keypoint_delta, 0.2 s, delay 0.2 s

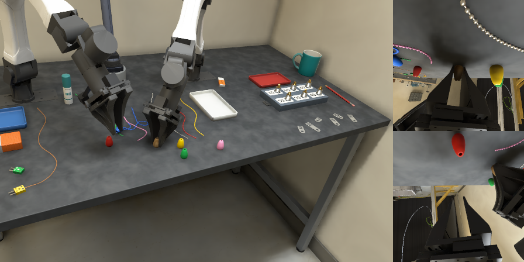R -141 491 682, 58 70 -42, 59 0 81, 21. L -39 569 746, -29 76 -58, 90 0 -44, 19. Camera 582, 7 57 82, 99 -12 0

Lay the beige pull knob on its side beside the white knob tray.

R500500500 L499501499495498501503498497
